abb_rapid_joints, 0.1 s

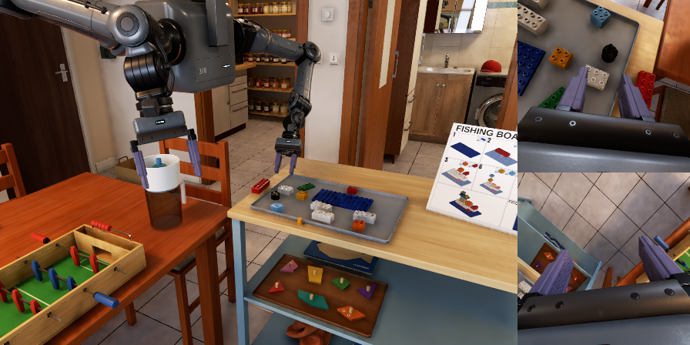R joints 30 115 -38 127 -61 0 -24, 343 -529 309, 28 -13 -95, -62 -78 -8, 94. L joints 65 62 -122 124 -6 -8 -136, 291 107 82, 14 -71 -69, -98 -19 0, 45. Torso joints 497. Base. Camera 828 -1035 591, -45 81 -38, 87 48 -2
T_ROB_R: MoveAbsJ [29.8,115.0,-38.5,127.3,-60.7,-0.4,-24.1], vmax, fine, tool0;
T_ROB_R: g_MoveTo 94.0;
T_ROB_L: MoveAbsJ [65.1,62.3,-121.9,124.0,-6.4,-7.8,-135.8], vmax, fine, tool0;
T_ROB_L: g_MoveTo 45.0;
Set_torso [496.7];
Set_base [0.0,0.0,0.0];

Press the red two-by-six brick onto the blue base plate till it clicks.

T_ROB_R: MoveAbsJ [29.8,115.0,-38.5,127.3,-60.7,-0.5,-24.1], vmax, fine, tool0;
T_ROB_L: MoveAbsJ [62.6,63.9,-124.0,125.8,-6.6,-7.2,-142.6], vmax, fine, tool0;
Set_base [0.0,0.1,0.0];
